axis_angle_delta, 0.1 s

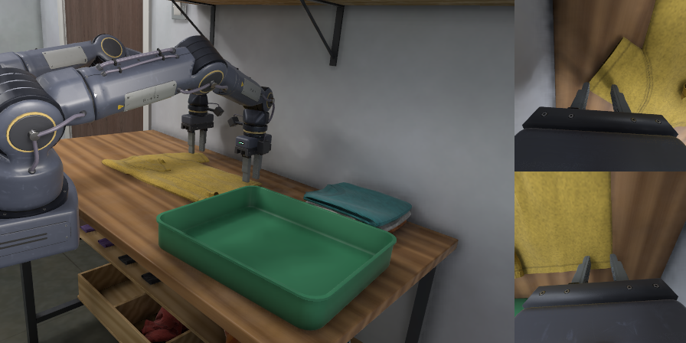R 665 -87 25, 0 0 -100, 98 20 0, 36. L 691 234 24, 0 0 -100, -98 -20 0, 40. Base. Camera -84 -913 392, 65 70 -30, 75 -66 8

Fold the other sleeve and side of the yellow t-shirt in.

right position: 0.0 -0.1 -0.7; rotation: -0.96 0.25 -0.15 0.1
left position: 0.1 0.0 -0.7; rotation: -0.67 -0.73 -0.10 0.1
base: 0.0 0.0 0.0
